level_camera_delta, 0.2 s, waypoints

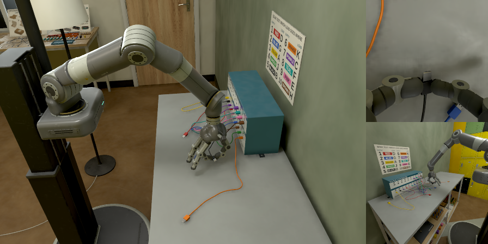R 91 850 973, 0 98 -18, -95 -5 -30, 9, tips 0 -17 158, 30 105 171, 0 15 160, -30 105 171. Base. Camera 893, -3 55 83, 100 5 0

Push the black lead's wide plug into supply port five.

R500505500499498500491t500503499i500500500m500495497r500500500 B500500500
